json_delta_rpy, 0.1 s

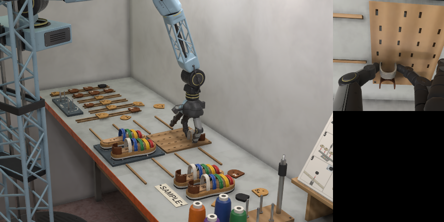R 488 -519 38, 0 0 -100, 42 91 0, 41, tips 0 -35 176, 30 124 157, 0 30 178, -30 124 158. Base. Camera -1354 -1748 1020, 75 56 -36, 60 -80 1

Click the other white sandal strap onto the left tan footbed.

{"arm": {"grip": 0.16, "thumb": {"thumb_x": 0.0, "thumb_y": 8.3, "thumb_z": -3.6}, "index": {"index_x": 0.0, "index_y": -1.8, "index_z": 1.2}, "middle": {"middle_x": 0.0, "middle_y": -10.5, "middle_z": -7.2}, "ring": {"ring_x": 0.0, "ring_y": -2.2, "ring_z": 2.1}}}
